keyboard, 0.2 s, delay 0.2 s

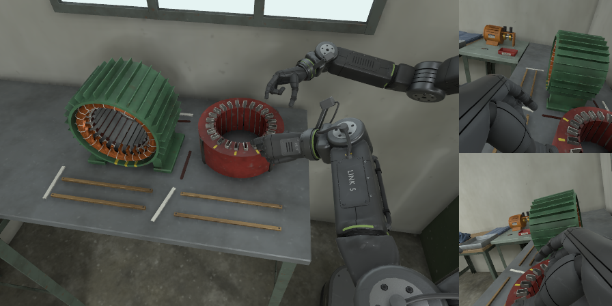R 139 520 667, -29 47 -83, -95 -22 20, 40, tips 13 3 105, 12 74 105, 5 37 63, -8 34 56, -18 33 50. L 86 498 486, -24 66 71, 96 4 28, 33, tips 12 -8 105, 13 -71 106, 5 -36 62, -8 -34 56, -18 -33 50. Base. Camera 742, 0 75 67, 100 0 0

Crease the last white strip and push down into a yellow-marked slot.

esc
